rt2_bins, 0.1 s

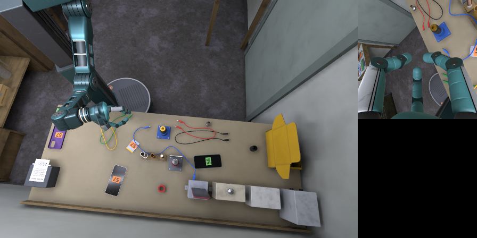R 91 -520 298, 72 -9 -68, -68 8 -73, 26, tips 0 -21 153, 19 11 153, -18 11 153. Base. Camera 199 -856 1072, 13 27 -95, 91 -40 1

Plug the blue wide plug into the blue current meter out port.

0 128 128 119 128 128 128 211 128 128 128 128 128 128 128 128 128 128 128 128
